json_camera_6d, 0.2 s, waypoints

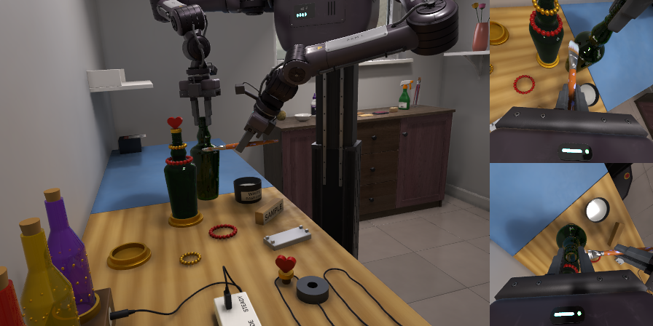R -125 -124 1066, 6 96 27, 95 3 -31, 26. L -11 -47 1009, -50 72 49, 19 -46 87, 10. Base. Camera 429, -6 -96 -27
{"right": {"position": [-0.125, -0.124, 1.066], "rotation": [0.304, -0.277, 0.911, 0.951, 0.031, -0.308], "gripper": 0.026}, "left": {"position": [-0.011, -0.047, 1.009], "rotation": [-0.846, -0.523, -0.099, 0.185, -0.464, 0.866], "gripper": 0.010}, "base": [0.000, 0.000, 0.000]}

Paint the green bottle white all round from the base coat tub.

{"right": {"position": [-0.125, -0.125, 1.066], "rotation": [-0.160, -0.257, 0.953, 0.986, -0.092, 0.141], "gripper": 0.000}, "left": {"position": [-0.010, -0.047, 1.009], "rotation": [-0.848, -0.521, -0.095, 0.189, -0.465, 0.865], "gripper": 0.000}, "base": [0.000, 0.000, 0.000]}
